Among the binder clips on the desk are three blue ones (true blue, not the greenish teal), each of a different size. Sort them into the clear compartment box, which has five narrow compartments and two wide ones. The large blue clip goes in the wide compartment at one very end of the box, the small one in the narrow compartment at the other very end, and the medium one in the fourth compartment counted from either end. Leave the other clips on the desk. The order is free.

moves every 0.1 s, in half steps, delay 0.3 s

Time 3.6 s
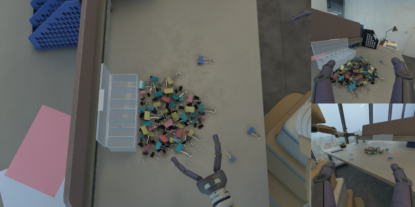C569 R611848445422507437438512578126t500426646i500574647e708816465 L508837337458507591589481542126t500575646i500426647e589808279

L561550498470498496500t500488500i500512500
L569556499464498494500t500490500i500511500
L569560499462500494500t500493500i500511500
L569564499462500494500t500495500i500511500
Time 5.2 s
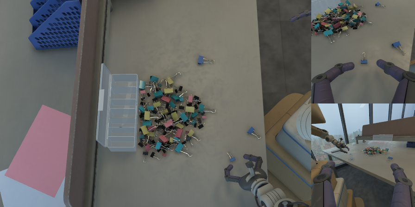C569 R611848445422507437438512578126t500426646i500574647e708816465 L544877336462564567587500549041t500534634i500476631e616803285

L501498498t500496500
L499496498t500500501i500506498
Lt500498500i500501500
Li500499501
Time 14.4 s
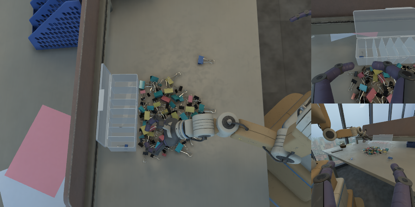C569 R611848445422507437438513578126t500426646i500574647e708816465 L472859355417556502503500600036t500527630i500474631e585831336

L606506507501520498500e574482415
L604506506499526496500e571470410
L606504509499528496500e571460416
L606504509499528496500e569452424
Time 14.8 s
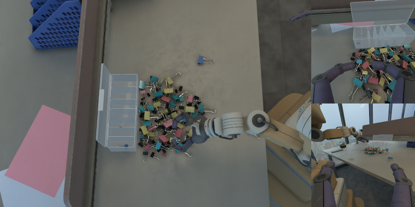C569 R611848445422507437438513578126t500426646i500574647e708816465 L495860357418557508510500600036t500527630i500474631e603828326

L608506507499530496500e566446427
L606506509499530496500e559440431
L604504508501528496500
L606504509499528496500
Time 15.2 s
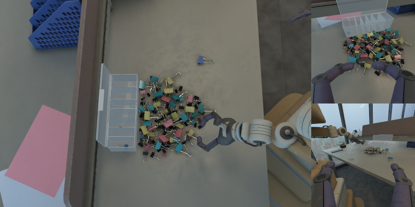C569 R611848445422507437438513578126t500426646i500574647e708816465 L518861360423560524530501595036t500527630i500474631e619818310

L602508508499528496500
L595518508499528498500
L590528506499528498500
L571538505499524496500
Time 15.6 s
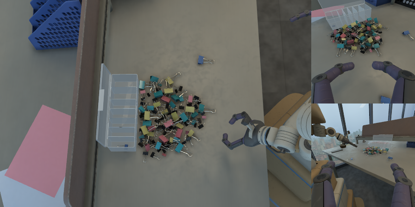C569 R611848445422507437438513578126t500426646i500574647e708816465 L541863362432562538549500587036t500527630i500474631e629804298

L557546504499520496500
L539546503501512498500
L527540501
L515524500500502500500
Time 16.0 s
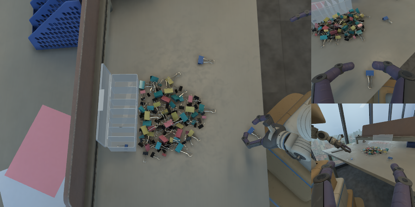C569 R611848445422507437438512578126t500426646i500574647e708816465 L558871364441564549564500577036t500527630i500474631e630797292

hold
hold
hold
hold
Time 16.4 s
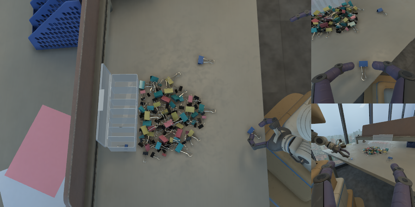C569 R611848445422507437438512578126t500426646i500574647e708816465 L562877364442564551566500575036t500527630i500474631e630799292

hold
L496500499
hold
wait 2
R501500498
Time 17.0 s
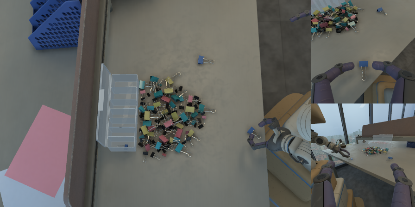C569 R611848445422507437438512578126t500426646i500574647e708816465 L562877364442564551566500575036t500527630i500474631e629799292

R501508498e499512498 L501496498e503504497
R499516498e499524496 Le505508495
R499524498e499532496 Le508512494
R501528498e499536496 L498498499e508514494
R500528500e499534498 Le507514496
R498524499e499530498 Le507512496
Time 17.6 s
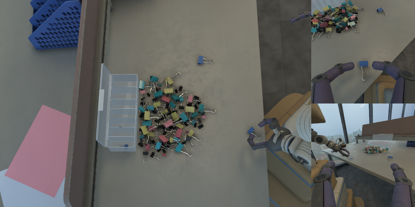C569 R611851445422507437438512578126t500426646i500574647e708821464 L562877364442564551566500575036t500527630i500474631e630800292

R499516498e499522498 L501500498e505510497
R499508498e501512498 L501500498
Re500502500
R500498500
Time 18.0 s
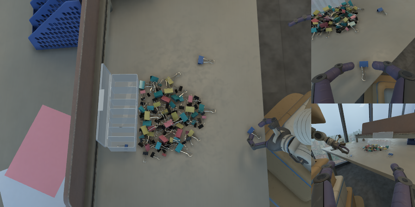C569 R611858445422507437438512578126t500426646i500574647e708827464 L562877364442564550566500575036t500527630i500474631e632803291

hold
hold
L492510506
L484522512
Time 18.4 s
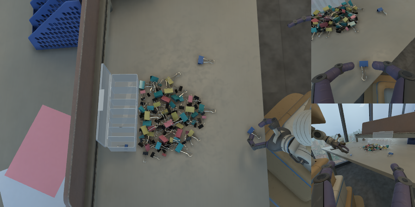C569 R611858445422507437438512578126t500426646i500574647e708827464 L562877364442564551566500575036t500527630i500474631e632803291

L482528512
L485528510498500499500
L490526507
L493522504
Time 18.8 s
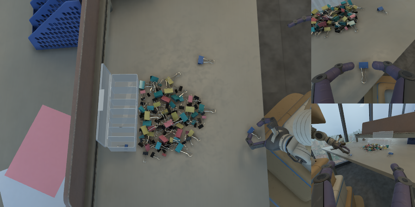C569 R611858445422507437438512578126t500426646i500574647e708827464 L560880366442564551566500575036t500527630i500474631e630808292

L498516501
L500510500
L501506498
hold
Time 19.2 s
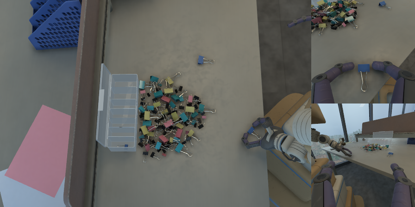C569 R611858445422507437438512578126t500426646i500574647e708827464 L557886368442564550566501575036t500527630i500474631e628812295

hold
Lt500494500i500505500
hold
hold
Lt500498501i500505501
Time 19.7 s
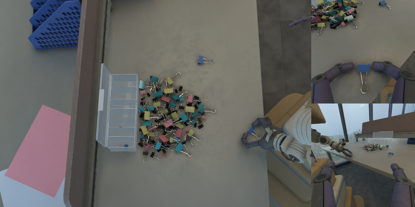C569 R611858445422507437438512578126t500426646i500574647e708827464 L557886368442564550566500575034t500525629i500474630e628812295

hold
Lt500504501i500505501
Li500505500
Li500505500
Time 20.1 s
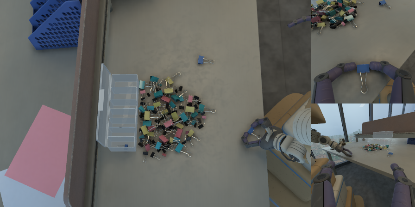C569 R611858445422507437438512578126t500426646i500574647e708827464 L557886368442564550566500575024t500520630i500479630e628812295

L502504499501500498500i500505500
Lt500499501i500501500
Lt500496500i500503499
Li500503498
L499496498t500496499i500505498
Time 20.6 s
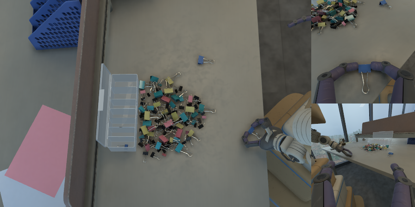C569 R611858445422507437438512578126t500426646i500574647e708827464 L557887368442564550566500576023t500523629i500484630e628812295

L492480498
L485458500501498502500i500504499
L481438501503494503500t500498500i500503500
L468424503507490506500i500503499
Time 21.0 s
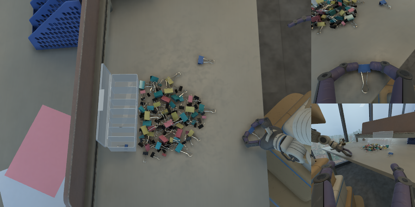C569 R611858445422507437438512578126t500426646i500574647e708827464 L557885368442564550566500576021t500521629i500484630e628812294

L449422504507486510500
L428432505507482512500t500498499
L409448508509480513500
L400470509509480513500
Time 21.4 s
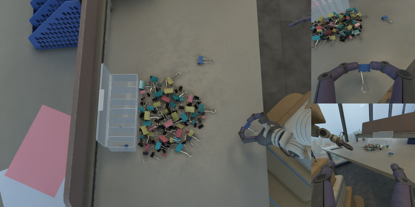C569 R611858445422507437438512578126t500426646i500574647e708827464 L549870369436560548560500580021t500521630i500483631e631810296

L393482511507482512500
L393490511504482509500
L393490510504480507500
L393490510503480505500
